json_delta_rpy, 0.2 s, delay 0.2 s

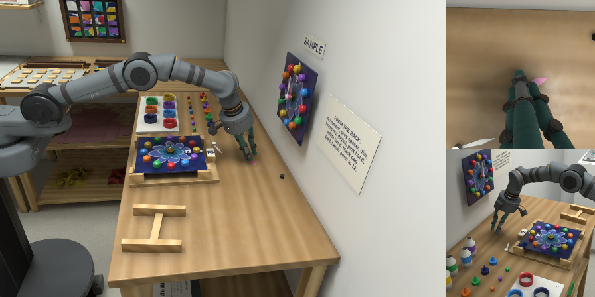R 836 -4 10, 39 10 -91, 66 -72 20, 19. Camera 551 -884 591, 18 83 -52, 98 -17 6

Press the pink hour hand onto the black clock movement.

{"arm": {"position": {"x": -1.9, "y": 0.5, "z": 16.0}, "rotation": {"roll": 0.5, "pitch": -0.1, "yaw": 2.5}, "grip": 0.08}}
